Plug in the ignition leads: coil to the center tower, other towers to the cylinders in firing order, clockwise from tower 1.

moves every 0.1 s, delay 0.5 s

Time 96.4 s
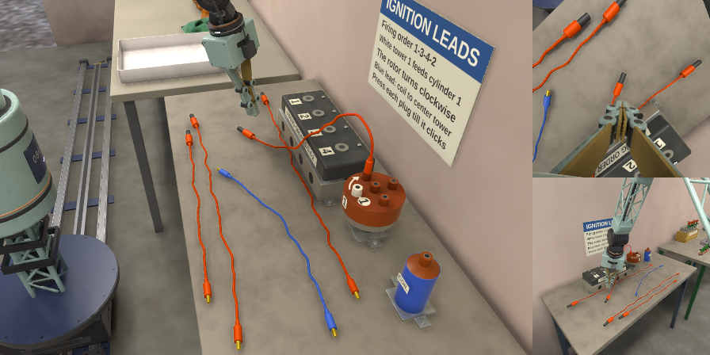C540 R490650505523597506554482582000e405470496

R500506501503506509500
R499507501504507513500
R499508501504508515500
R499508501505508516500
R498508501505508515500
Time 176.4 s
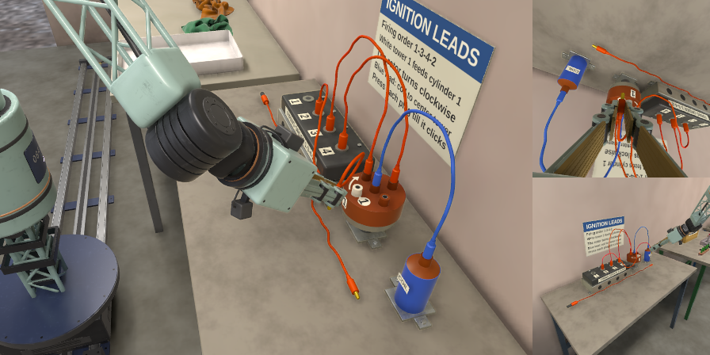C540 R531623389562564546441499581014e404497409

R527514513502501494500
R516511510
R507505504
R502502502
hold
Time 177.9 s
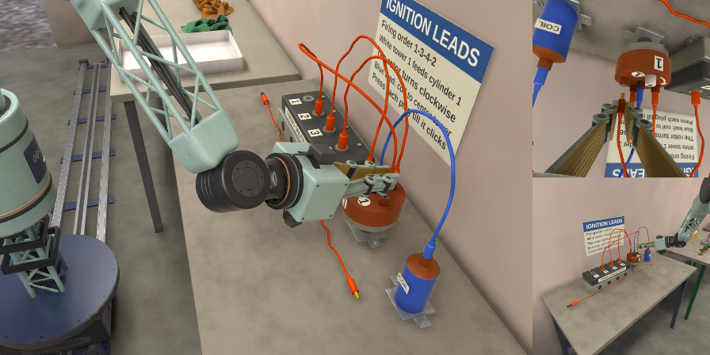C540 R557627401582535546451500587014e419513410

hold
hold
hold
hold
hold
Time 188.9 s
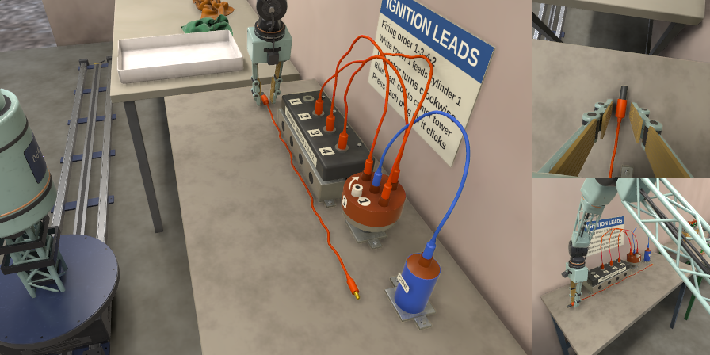C540 R500670560495598520597500524038e429499522

hold
R500494499500499498500
R500487499499498496500
R500480499498494492500
R501479499496491488500
R501477498495490485500
R500476498495489485500
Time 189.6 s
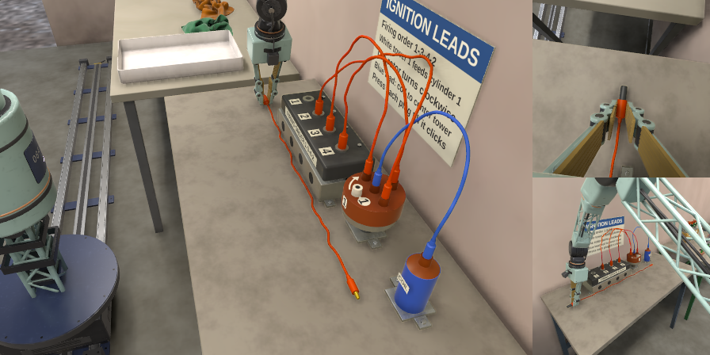C540 R500670560495598520597500524019e429499522

R501477497495488485500
R502477495496489485500
R502477492496489485500
R502478490496489485500
R503480490496491484500
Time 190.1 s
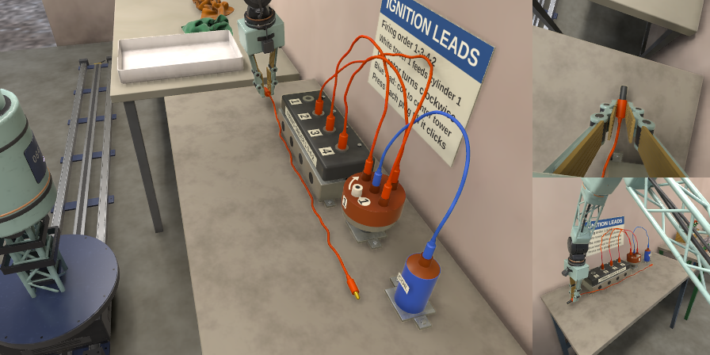C540 R501662559507598517593487534019e419488523

R504482489497492484500
R503483488496492483500
R504484484495491483500
R505484480494492484500
R506484479493492485500
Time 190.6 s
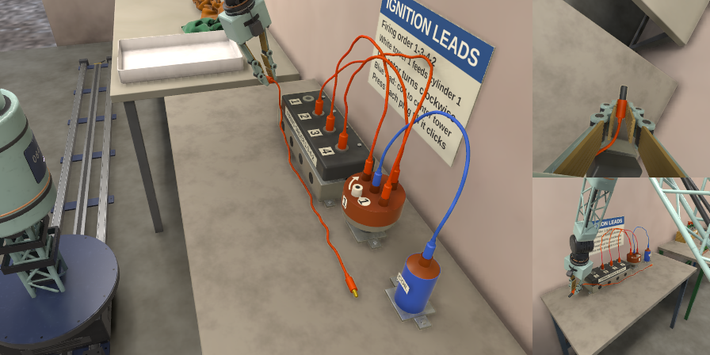C540 R502648556534593515575464556019e406475522

R506485477491492485500
R506487476490493485500
R506489476489494485500
R507490476488495485500
R508491476487495486500
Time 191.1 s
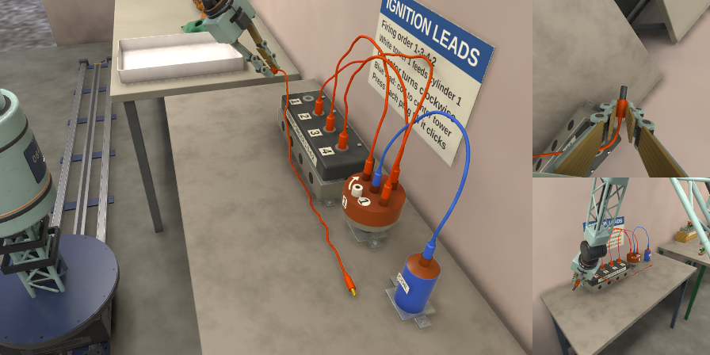C540 R504639549558580515551449569019e399468518

R509492476486496486500
R510492477486496486500
R511493478486497486500
R514494479486498486500
R516495480486498486500
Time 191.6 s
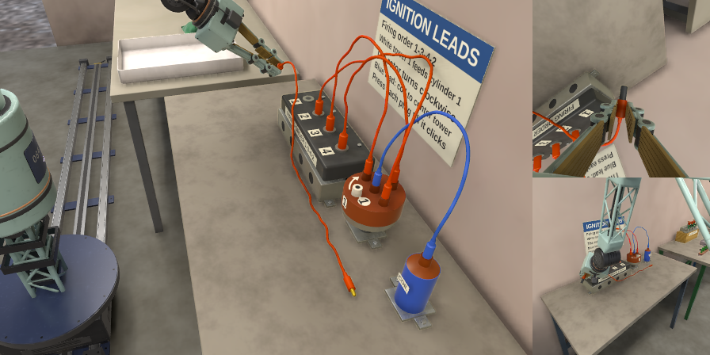C540 R507631536576564512526453584019e400468514

R518497483486498487500
R520499487485498486500
R523503491485499486500
R524505494487499487500
R521505498491500490500
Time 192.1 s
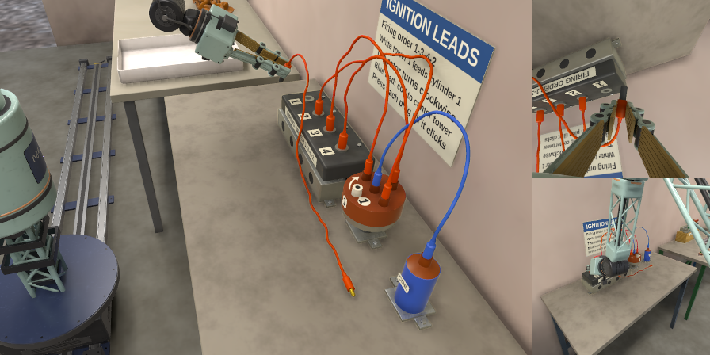C540 R512627524588546505509471595019e407474512

R516504500496500494500
R508503500
R503502499
R500501500500500500500
hold
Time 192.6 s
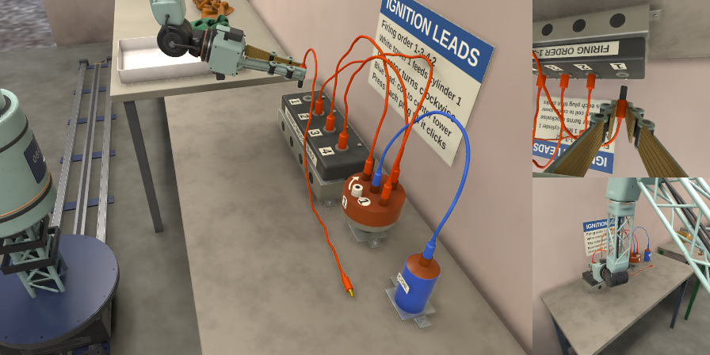C540 R523627518596526500501496600019e422488513

hold
hold
hold
hold
hold
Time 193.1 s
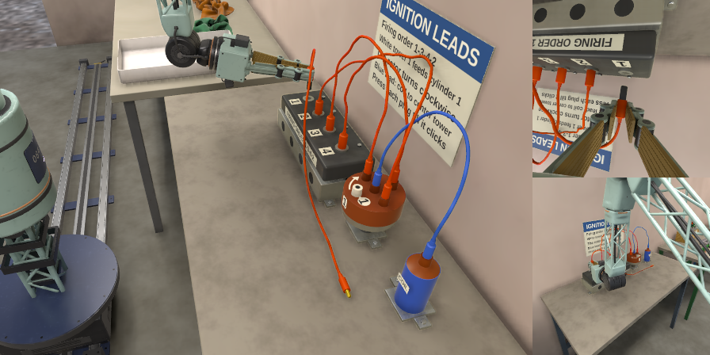C540 R527628517598521499501500600019e427493514

R500504500
R500509500
R500512500
R500512499
R500510499
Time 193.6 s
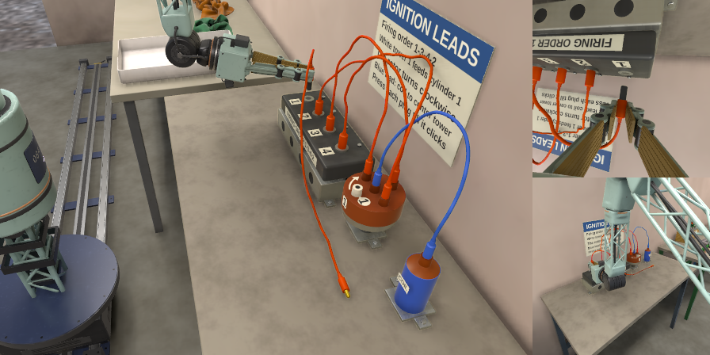C540 R527628517598521499501500600019e427493514

R500509500
R500506500
R500505500
R500505500
R500505500
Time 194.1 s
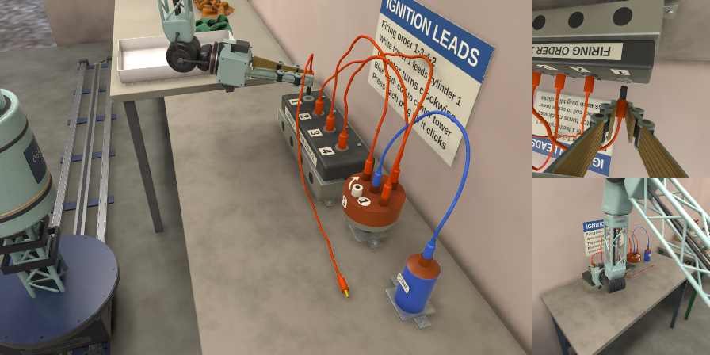C540 R527632517598521499501500600019e430497515

R500504500
hold
hold
hold
hold
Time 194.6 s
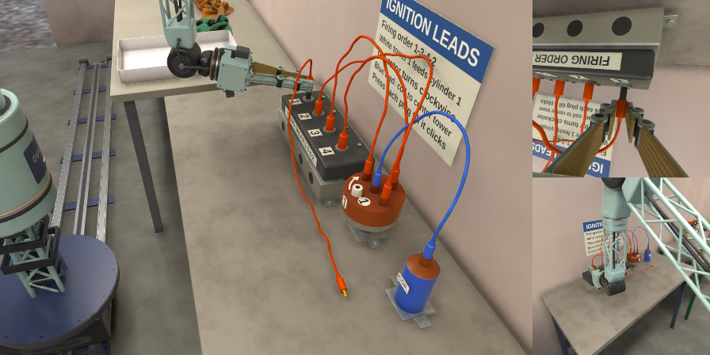C540 R527636517598521499501500600019e432501515

R500504500
R500509500
R500512500
R500513500
R500514500
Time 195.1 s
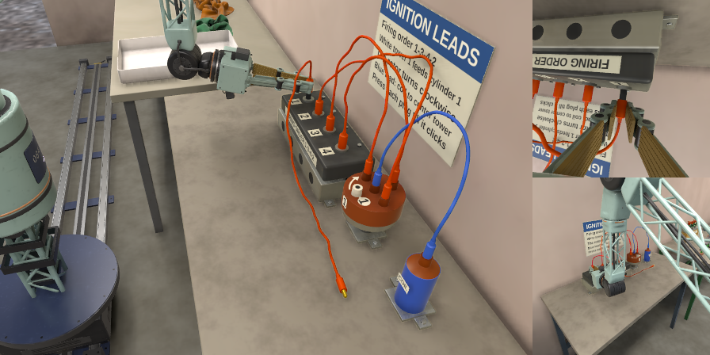C540 R527637517598521499501500600019e433501515

R500516500
R500519500
R500519500
R500517500
hold
